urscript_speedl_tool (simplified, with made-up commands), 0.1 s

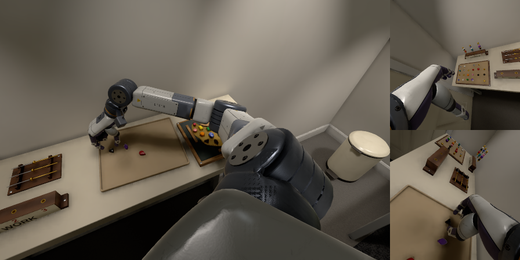R -310 525 432, 0 100 0, -96 0 -28, 21, tips 15 22 124, 15 72 125, 7 43 74, -10 40 66, -21 39 59. L -579 190 -38, 0 100 0, 86 0 -51, 96, tips 15 12 123, 21 -106 124, 4 -106 125, -13 -107 122, -28 -104 102. Head -59 46. Camera 567, 0 72 70, 100 0 0

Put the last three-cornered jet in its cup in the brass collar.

right: speedl(in_tool([0.000, 0.000, 0.000, 0.00, 0.00, 0.00]), a=5)
right: rq_move(201)
right: set_thumb([0.000, 0.000, 0.000])
right: set_index([0.000, 0.000, 0.000])
right: set_middle([0.000, 0.000, 0.000])
right: set_ring([0.000, 0.000, 0.000])
right: set_little([0.000, 0.000, 0.000])
left: speedl(in_tool([0.000, 0.000, 0.000, 0.00, 0.00, 0.00]), a=5)
left: rq_move(0)
left: set_thumb([0.000, 0.000, 0.000])
left: set_index([0.000, 0.000, 0.000])
left: set_middle([0.000, 0.000, 0.000])
left: set_ring([0.000, 0.000, 0.000])
left: set_little([0.000, 0.000, 0.000])
set_head([0.00, 0.00])
